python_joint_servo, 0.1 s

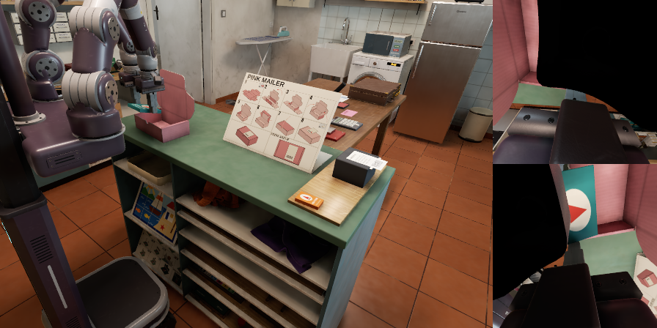R joints -39 29 7 110 -1 35 -50, 353 44 143, -1 -2 -100, 100 0 -1, 0. L joints -5 8 25 121 -2 26 -83, 350 167 143, 1 1 -100, -100 0 -1, 0. Torso joints 779. Base. Camera -205 -974 551, 64 58 -50, 69 -72 4
right.servo_j([-0.678, 0.498, 0.117, 1.926, -0.016, 0.616, -0.880])
right.gripper.move(0.000)
left.servo_j([-0.089, 0.136, 0.434, 2.110, -0.033, 0.452, -1.455])
left.gripper.move(0.000)
torso.move(0.779)
base.move(0.000, 0.000, 0.000)

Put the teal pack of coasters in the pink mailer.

right.servo_j([-0.674, 0.493, 0.118, 1.930, 0.002, 0.604, -0.899])
left.servo_j([-0.099, 0.136, 0.433, 2.110, -0.013, 0.452, -1.462])
